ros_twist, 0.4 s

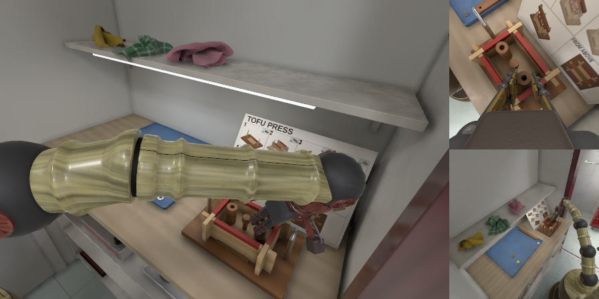R 696 -352 109, 18 42 -89, 92 -40 0, 30. Base. Camera 338 -512 554, 64 56 -52, 69 -72 6

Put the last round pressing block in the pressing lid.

twist: {linear: {x: -0.001, y: -0.002, z: -0.006}, angular: {x: 0.00, y: 0.00, z: 0.00}}
gripper: {position: 0.001}
cmd_vel: {linear: {x: 0.000, y: 0.000}, angular: {z: 0.000}}
